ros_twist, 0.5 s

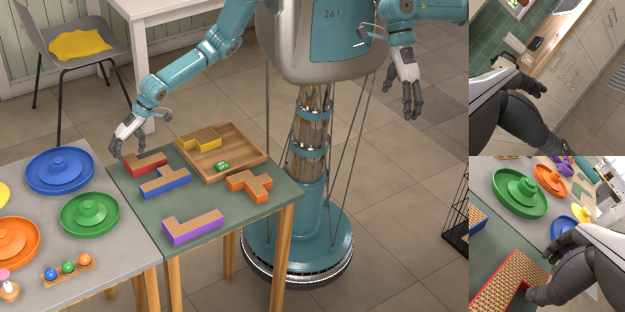R 56 -644 58, 0 0 -100, 24 -97 -1, 52, tips 15 13 125, 21 80 125, 4 81 125. L 472 -28 413, 0 0 -100, -100 0 0, 96, tips 15 12 123, 21 -106 124, 4 -106 125. Base. Camera 1440 -773 1237, -71 24 -66, 31 95 1

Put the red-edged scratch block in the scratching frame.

right_twist: {linear: {x: -0.003, y: 0.000, z: -0.045}, angular: {x: 0.00, y: 0.00, z: 0.00}}
right_gripper: {position: 0.052}
right_thumb: {thumb_x: 0.000, thumb_y: 0.000, thumb_z: 0.000}
right_index: {index_x: 0.000, index_y: 0.000, index_z: 0.000}
right_middle: {middle_x: 0.000, middle_y: 0.000, middle_z: 0.000}
left_twist: {linear: {x: 0.000, y: 0.000, z: 0.000}, angular: {x: 0.00, y: 0.00, z: 0.00}}
left_gripper: {position: 0.096}
left_thumb: {thumb_x: 0.000, thumb_y: 0.000, thumb_z: 0.000}
left_index: {index_x: 0.000, index_y: 0.000, index_z: 0.000}
left_middle: {middle_x: 0.000, middle_y: 0.000, middle_z: 0.000}
cmd_vel: {linear: {x: 0.000, y: 0.000}, angular: {z: 0.000}}
